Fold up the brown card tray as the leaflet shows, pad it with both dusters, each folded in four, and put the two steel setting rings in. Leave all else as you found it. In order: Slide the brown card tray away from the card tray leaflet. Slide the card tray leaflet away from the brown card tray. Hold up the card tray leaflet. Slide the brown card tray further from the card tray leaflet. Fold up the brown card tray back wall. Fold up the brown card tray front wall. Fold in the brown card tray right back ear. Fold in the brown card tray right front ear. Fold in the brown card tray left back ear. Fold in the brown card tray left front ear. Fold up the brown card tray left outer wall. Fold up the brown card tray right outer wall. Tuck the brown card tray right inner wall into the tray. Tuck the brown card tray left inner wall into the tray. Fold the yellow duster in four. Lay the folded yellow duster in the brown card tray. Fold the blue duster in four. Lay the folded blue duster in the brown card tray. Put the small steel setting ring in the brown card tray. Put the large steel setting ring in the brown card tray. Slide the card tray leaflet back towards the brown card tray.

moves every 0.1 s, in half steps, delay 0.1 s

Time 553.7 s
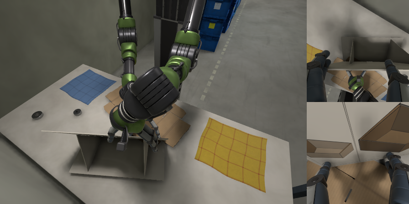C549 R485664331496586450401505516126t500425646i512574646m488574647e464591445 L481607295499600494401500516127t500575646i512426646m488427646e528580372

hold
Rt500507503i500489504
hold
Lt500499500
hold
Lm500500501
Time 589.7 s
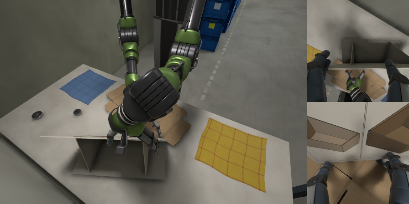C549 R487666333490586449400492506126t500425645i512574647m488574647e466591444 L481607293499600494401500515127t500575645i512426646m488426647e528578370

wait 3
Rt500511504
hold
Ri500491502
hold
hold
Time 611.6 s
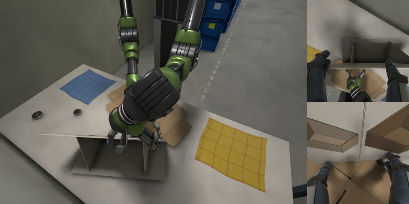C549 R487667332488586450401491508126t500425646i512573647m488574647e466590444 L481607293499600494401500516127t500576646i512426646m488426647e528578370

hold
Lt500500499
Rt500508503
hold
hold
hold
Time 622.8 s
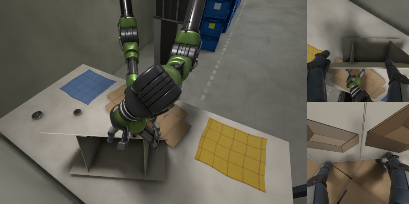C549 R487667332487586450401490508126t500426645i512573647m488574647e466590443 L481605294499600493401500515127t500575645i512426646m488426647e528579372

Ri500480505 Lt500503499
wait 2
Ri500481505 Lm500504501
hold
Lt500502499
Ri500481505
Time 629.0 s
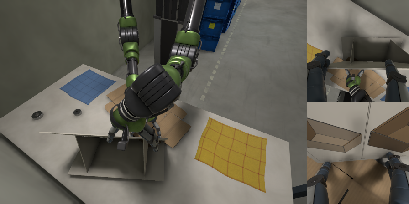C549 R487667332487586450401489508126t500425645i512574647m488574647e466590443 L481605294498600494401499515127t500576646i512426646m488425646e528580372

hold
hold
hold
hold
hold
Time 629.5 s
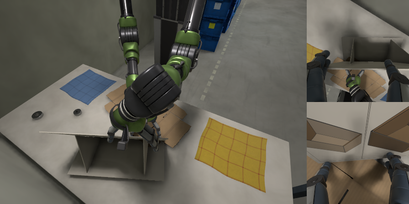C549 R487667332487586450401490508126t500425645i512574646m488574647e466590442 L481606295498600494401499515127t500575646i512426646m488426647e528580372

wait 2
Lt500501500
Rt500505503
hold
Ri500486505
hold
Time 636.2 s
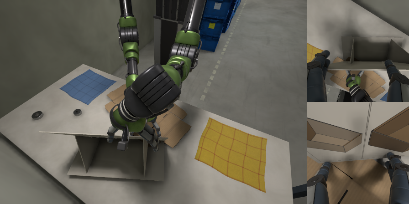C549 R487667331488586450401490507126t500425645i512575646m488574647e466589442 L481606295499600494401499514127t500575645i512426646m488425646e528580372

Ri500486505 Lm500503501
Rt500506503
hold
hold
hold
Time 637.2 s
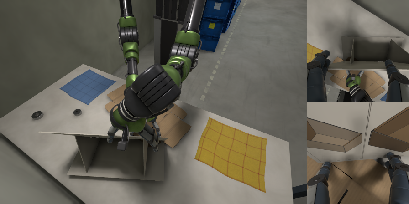C549 R487667331488586450401490507126t500425645i512574646m488574647e466589442 L481606295499600494401499514127t500575645i512426646m488426647e528580372

hold
Ri500486505
hold
hold
hold
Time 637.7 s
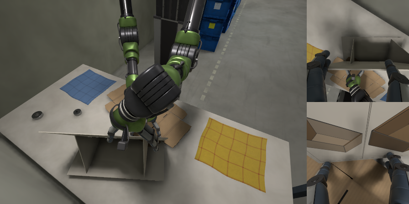C549 R487667331488586450401490507126t500425645i512574647m488574647e466589442 L481606295499600494401499514127t500576645i512426646m488426647e528580372

Lt500499500
hold
Ri500486504
hold
hold
Lt500501500
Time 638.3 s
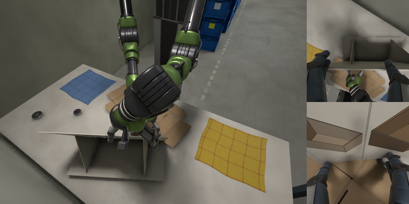C549 R487667331487586450401490507126t500425645i512573647m488574647e466589442 L481606295499600494401499514127t500575645i512426646m488426647e528580372

Ri500487504
hold
hold
hold
hold
Rt500507503i500488505
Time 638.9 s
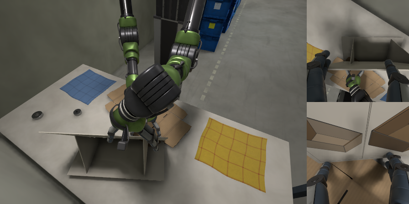C549 R487667331488586450401490507126t500424645i512573647m488574647e466589442 L481606295499600494401499514127t500575646i512426646m488426647e528580372

hold
Lm500502500
Ri500487504
hold
hold
Rt500506502 Lm500500501
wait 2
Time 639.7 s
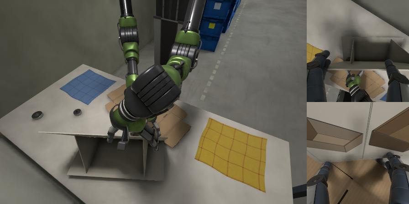C549 R487667331488586450401490507126t500425646i512574647m488574647e466589442 L481606295498600494401499514127t500575645i512426646m488425646e528580372

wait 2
Ri500487504
Rt500505502
hold
Lt500499500m500503500
hold
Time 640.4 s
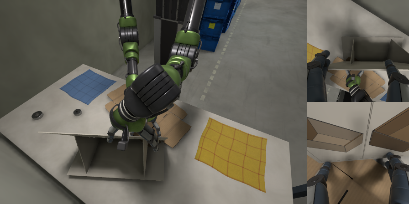C549 R487667331488586450401490507126t500425645i512574647m488574647e466590442 L481606295499600494401500514127t500575645i512426646m488425647e528580372

hold
Lm500502501
hold
Rt500506503
Lt500501500
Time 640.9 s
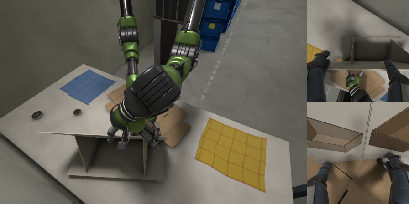C549 R487667331488586450401490507126t500425645i512574646m488574647e466589442 L481606295498600494401499514127t500574645i512426646m488426646e528580372

Ri500488504
hold
hold
hold
Lm500502501
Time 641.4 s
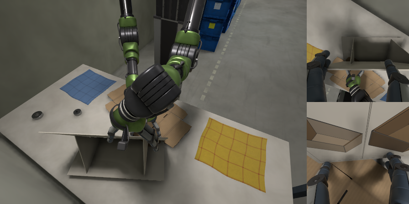C549 R487667331488586450401490507126t500424646i512574646m488574647e466589442 L481606295499600494401499514127t500575646i512426646m488426646e528580372

hold
Ri500487505
Ri500486505
Rt500507502 Lt500501500
hold
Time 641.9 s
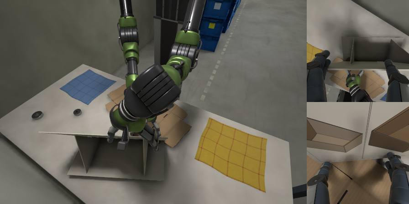C549 R487667331488586450401490507126t500424645i512575646m488574647e466589442 L481606295499600494401499514127t500575646i512426646m488426647e528580372

Lm500502501
Rt500507503
Rt500508503
Ri500485504
Lt500500499
hold
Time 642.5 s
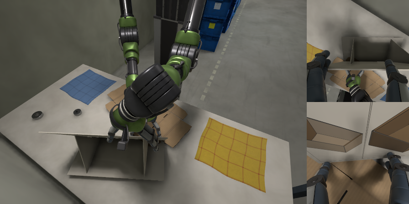C549 R487667332488586450401490507126t500424645i512575646m488574647e466590442 L481606295499600494401499514127t500576646i512426646m488426647e528580372

Ri500484505 Lt500500499
hold
Rt500508504
hold
Ri500484505 Lt500501500
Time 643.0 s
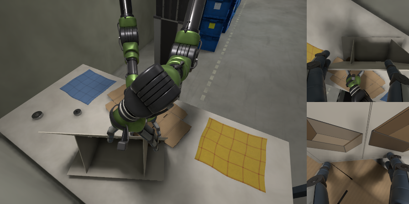C549 R487667331488586450401490507126t500425646i512574646m488574647e466590442 L481606295499600494401500514127t500575645i512426646m488426647e528580372

hold
hold
Rt500508503i500485505 Lm500501501
hold
hold
Ri500485505 Lt500501500
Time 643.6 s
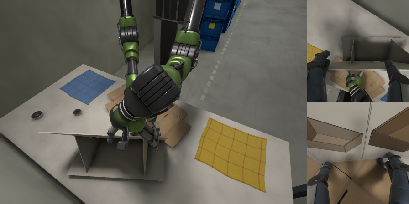C549 R487667332488586450401490507126t500425646i512574647m488574647e466590443 L481606295499600494401500514127t500575645i512426646m488425647e528580372

Lm500503501
hold
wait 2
Rt500508502 Lm500502500
hold
hold
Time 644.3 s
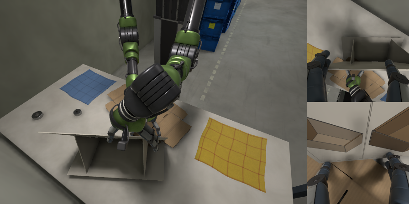C549 R487667332488586450401490507126t500425645i512574647m488574647e466590443 L481606295499600494401500514127t500576645i512426646m488427647e528579372

Ri500485505 Lt500499500
Rt500508503
hold
hold
Rt500508504
Lm500501501
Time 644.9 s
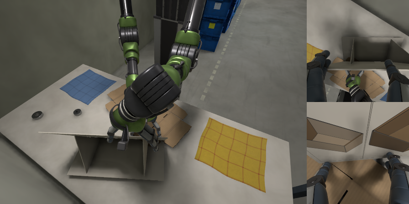C549 R487667332488586450401490507126t500425645i512574647m488574647e466590443 L481606295499600494401499514127t500575645i512426646m488427646e528580372

Ri500485504
Lm500501501
Lt500501500
hold
hold
hold
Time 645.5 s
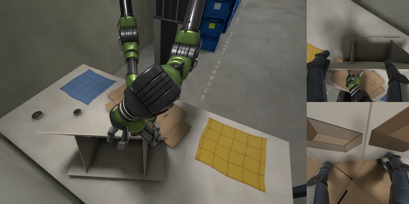C549 R487667332488586450401490507126t500424645i512574646m488574647e466590443 L481606295499600494401500514127t500575646i512426646m488425647e528579372

hold
Rt500509503 Lm500503501
hold
Ri500485505
hold
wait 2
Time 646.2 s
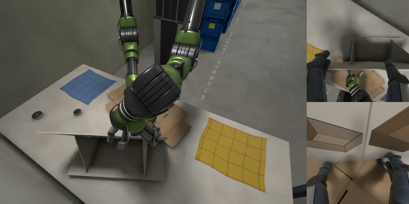C549 R487667332488586450401491507126t500425645i512575646m488574647e466590443 L481606294499600494401500514127t500575646i512426646m488426647e528579372

hold
Rt500509504
hold
Ri500484505
hold
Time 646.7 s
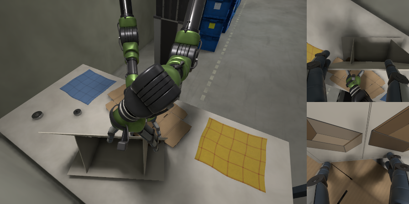C549 R487667332488586450401491507126t500424645i512575646m488574647e466590443 L481605294499600494401500514127t500575646i512426646m488426647e528579372

hold
Lt500500499
Ri500483506 Lm500502500
Rt500510504
Rt500510503i500482506
Ri500482506
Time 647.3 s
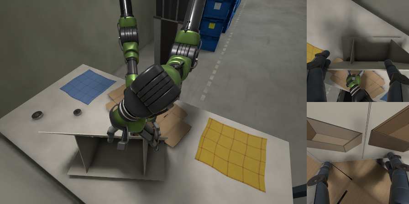C549 R487667332489586450401491507126t500424645i512576646m488574647e466590443 L481605294499600494401500514127t500574645i512426646m488426646e528579371

Ri500481506 Lt500502500
Rt500511504 Lm500501501
Ri500480506
Rt500512505
Ri500479506
Ri500478506
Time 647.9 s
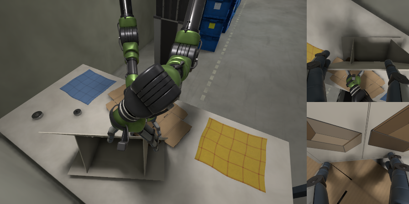C549 R487667332489586449401492507126t500424645i512577646m488574647e466590443 L481605294499600494401500514127t500575646i512426646m488426646e528579371

Lm500502501
Rt500513505i500477506
hold
Rt500514505
Rt500515505i500477506 Lt500502499
hold
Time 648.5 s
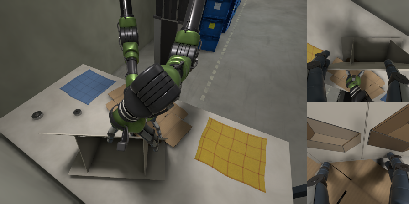C549 R487666332489586450401492507126t500423645i512575646m488574647e466590443 L481605294499600494401500514127t500575646i512426646m488425646e528579371

Rt500516505
Rt500517506 Lm500503502
Rt500518506
Ri500477506 Lm500504502
Rt500518507
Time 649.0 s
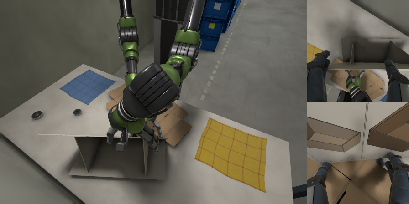C549 R487666332490586450401493507126t500422644i512575646m488574647e466590444 L481605294500600494401501514127t500575646i512426646m488425647e527578371

Rt500519507i500476507
Lm500505501
R501498502500500500500t500521507 L501498502500500500500
Ri500475507
Rt500520506 L499498503
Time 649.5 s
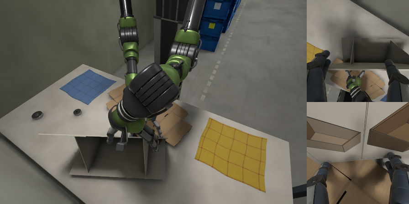C549 R488665333491586449400494507126t500428647i512570648m488574647e466592446 L481605293501600495401502514127t500576645i512426646m488428647e527578370

Rt500513503i500484503
R495508497t500510503i500487503 Lm500499500
R495508497t500505501i500493501 Lm500498500
Rt500502501i500497501 Lt500499500m500497499
Rt500499500i500501500 Lm500497499
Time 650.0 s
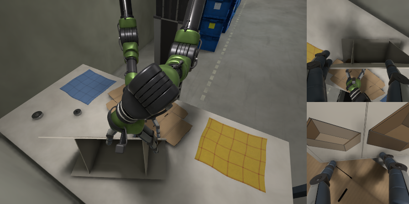C549 R488665333492586449400494507112t500437649i512559651m488574647e466592445 L481605293500600493401501513127t500576645i512426646m488429648e527578370

Rt500497499i500504499 Lm500497499
Rt500495498i500506498
Rt500495498i500507498 L501502508m500498499
Rt500495498i500507498
Rt500496499i500506498
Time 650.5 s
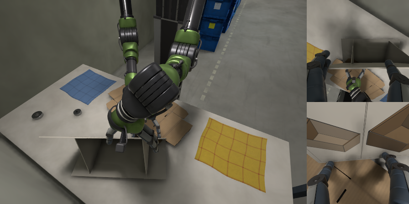C549 R488665333492586449400494506124t500430647i512567649m488574647e466591445 L481605293500600493401501513127t500575645i512426646m488426647e527578370

Rt500497499i500505498
Ri500504499
hold
Rt500501501i500501500 Lt500500501
hold
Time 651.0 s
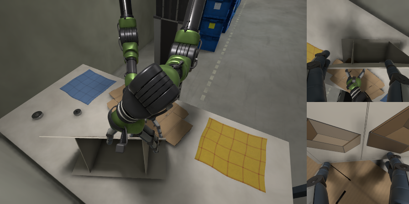C549 R488665333492586449400494506126t500424645i512576646m488574647e466591445 L481605293500600493401501514127t500575645i512426646m488425646e527578370

Ri500498500
Rt500503501 Lm500501500
Rt500504502i500497501
hold
Rt500505502i500496501 Lt500500499m500501501
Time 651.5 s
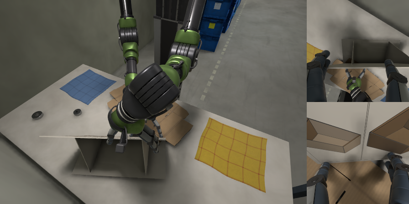C549 R488665333491586449400494506126t500423645i512576645m488574647e466591445 L481605293500600493401501514127t500575646i512426646m488426646e527578370

Ri500495502
Rt500505502i500494503 Lt500501499
Rt500506502i500491504
Ri500489504
Ri500488505 Lm500502501
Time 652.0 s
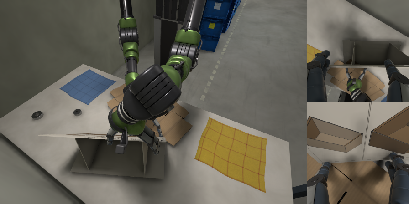C549 R488665333491586450400493506126t500425645i512580644m488574647e466592446 L481605292500600493401501515127t500574646i512426646m488425646e528578370

Rt500505502i500486505
Ri500485506 Lt500502499m500503501
Ri500485506
Ri500485506 Lt500503499m500503501
Ri500485505
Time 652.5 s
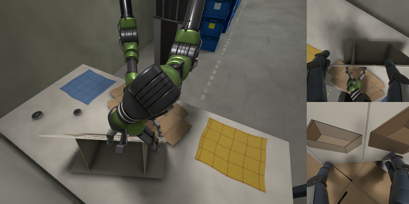C549 R488665333490586449400493507126t500425645i512577645m488574647e466592446 L481605292500600492401501515127t500574646i512426646m488426647e527578370

Ri500484505
hold
hold
Rt500505502
Ri500491503
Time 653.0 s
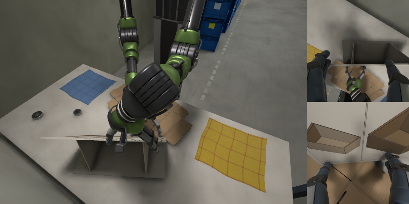C549 R487665333491586449400493507126t500426646i512570648m488574647e466591445 L481604292500600492401501514127t500577645i512426646m488427647e527578370

hold
Ri500493502 Lt500499500m500501500
Rt500503501
Rt500502501i500494502 Lt500498501
Ri500495502
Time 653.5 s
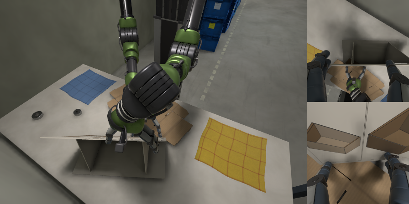C549 R488665333491586449400493507126t500427646i512570648m488574647e466591445 L481604292500600492401501514127t500577645i512426646m488427647e527578370

Rt500502501i500495502 Lt500498501
Ri500495502
Ri500495502
Ri500496502
Ri500497501
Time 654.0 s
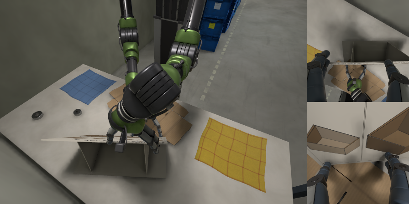C549 R488665333491586449400493506126t500426646i512570648m488574647e466591445 L481604293500600493401501516127t500575646i512426646m488424646e527578371

Rt500499500i500502499 Lm500501501
Rt500498499i500504498 Lt500501500
Rt500498499i500505498 Lm500499500
hold
hold
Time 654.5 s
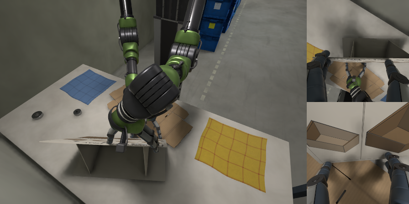C549 R487666332490586450401493507126t500426646i512572647m488574647e466591444 L481605293500600494401501514127t500575646i512426646m488426647e528579371

hold
hold
hold
hold
hold
hold
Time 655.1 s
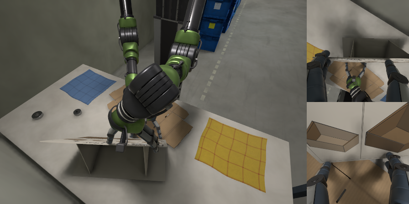C549 R487666332490586450401493507126t500426646i512573647m488574647e466591444 L481605293500600494401501514127t500576646i512426646m488426647e527579371

hold
hold
hold
hold
hold
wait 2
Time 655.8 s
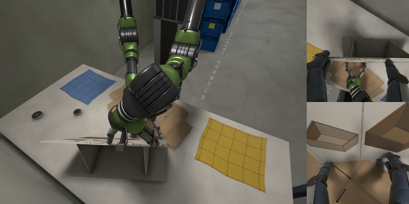C549 R487666332490586450401493507126t500426646i512573647m488574647e466591444 L481605294500600494401501514127t500576646i512426646m488426647e527579371

hold
hold
hold
hold
hold
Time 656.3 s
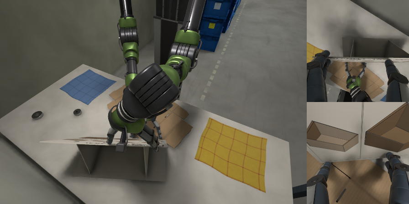C549 R487666332490586450401493507126t500426646i512573647m488574647e466591444 L481605294500600494401501514127t500576646i512426646m488426647e527579371

hold
hold
hold
hold
hold
hold
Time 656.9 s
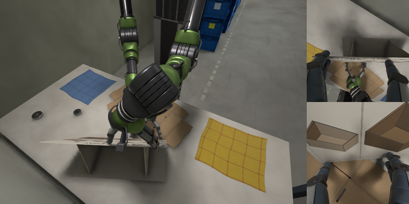C549 R487666332490586450401493507126t500426646i512573647m488574647e466591444 L481605294500600494401501514127t500576646i512426646m488426647e527579371

hold
hold
hold
hold
hold
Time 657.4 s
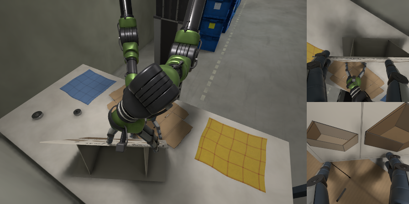C549 R487666332490586450401493507126t500426646i512573647m488574647e466591444 L481605294500600494401501514127t500576646i512426646m488426647e527579371

hold
hold
hold
hold
hold
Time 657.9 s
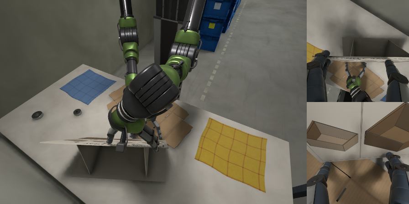C549 R487666332490586450401493507126t500426646i512573647m488574647e466591444 L481605294500600494401501514127t500576646i512426646m488426647e527579371

hold
hold
hold
hold
hold
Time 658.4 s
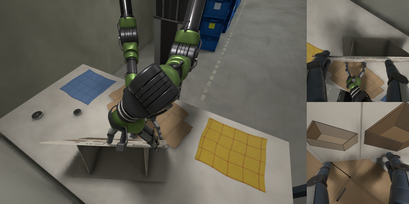C549 R487666332490586450401493507126t500426646i512573647m488574647e466591444 L481605294500600494401501514127t500576646i512426646m488426647e527579371

hold
hold
hold
hold
hold
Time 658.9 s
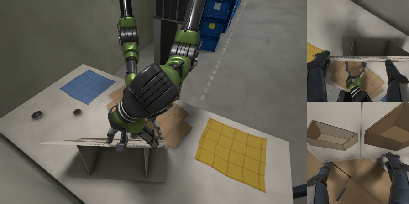C549 R487666332490586450401493507126t500426646i512573647m488574647e466591444 L481605294500600494401501514127t500576646i512426646m488426647e527579371

hold
hold
hold
hold
hold
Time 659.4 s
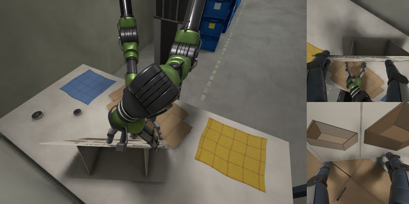C549 R487666332490586450401493507126t500426646i512573647m488574647e466591444 L481605294500600494401501514127t500576646i512426646m488426647e527579371

hold
hold
hold
hold
hold
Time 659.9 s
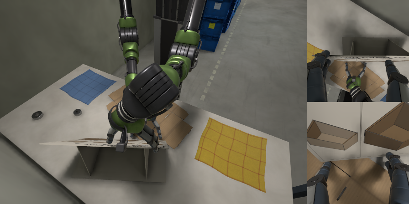C549 R487666332490586450401493507126t500426646i512573647m488574647e466591444 L481605294500600494401501514127t500576646i512426646m488426647e527579371

hold
hold
hold
hold
hold
